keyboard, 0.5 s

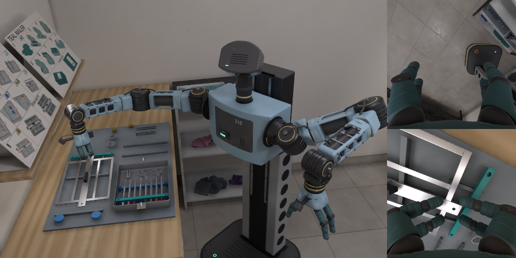R -538 936 1368, 1 100 0, -45 1 89, 23, tips 19 -20 109, 19 20 109, -19 20 109, -19 -19 109. L 306 869 854, 0 100 0, -68 0 73, 112, tips 19 66 131, 19 -66 131, -19 -66 131, -19 66 131. Base. Camera 980, -3 51 86, 100 6 0

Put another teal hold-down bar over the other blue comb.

R> a25 f6 w23 e13
